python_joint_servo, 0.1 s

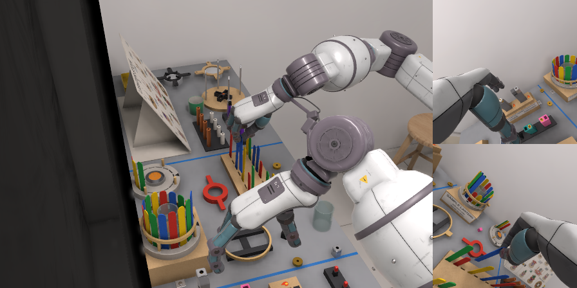R joints -4 101 57 112 64 -72 30, 724 -532 207, 14 -34 -93, 99 -1 15, 0, tips 22 50 152, 25 67 154, 9 53 89. L joints 138 16 -67 78 63 -99 55, 857 -54 331, 0 0 -100, -100 0 0, 119, tips 22 14 152, 30 -130 154, 6 -130 154. Torso joints 274. Base. Camera 1068 451 975, -21 -77 -61, -96 27 -1
right.servo_j([-0.078, 1.761, 0.999, 1.961, 1.115, -1.249, 0.531])
right.gripper.move(0.000)
right.move_thumb(0.022, 0.050, 0.152)
right.move_index(0.025, 0.067, 0.154)
right.move_middle(0.009, 0.053, 0.089)
left.servo_j([2.417, 0.275, -1.167, 1.368, 1.099, -1.736, 0.968])
left.gripper.move(0.119)
left.move_thumb(0.022, 0.014, 0.152)
left.move_index(0.030, -0.130, 0.154)
left.move_middle(0.006, -0.130, 0.154)
torso.move(0.274)
base.move(0.000, 0.000, 0.000)

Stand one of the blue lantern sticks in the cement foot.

right.servo_j([-0.108, 1.810, 1.023, 1.809, 1.279, -1.092, 0.272])
right.move_thumb(0.023, 0.059, 0.149)
right.move_index(0.027, 0.057, 0.151)
right.move_middle(0.009, 0.053, 0.085)
left.servo_j([2.420, 0.275, -1.166, 1.367, 1.099, -1.738, 0.967])
torso.move(0.272)
